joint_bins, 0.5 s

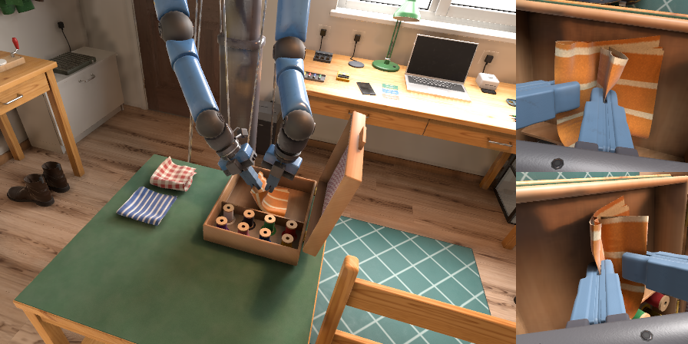R joints -43 24 41 41 -46 14, 397 215 835, -2 63 -77, -6 77 63, 2. L joints 18 0 82 12 -90 -22, 397 257 843, -3 -23 -97, 6 97 -23, 2. Torso joints 824. Base. Camera 1122 377 1465, -77 -17 -62, -28 96 8

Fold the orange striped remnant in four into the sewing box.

134 122 132 123 124 126 8 120 128 119 134 136 133 8 128 128 128 128
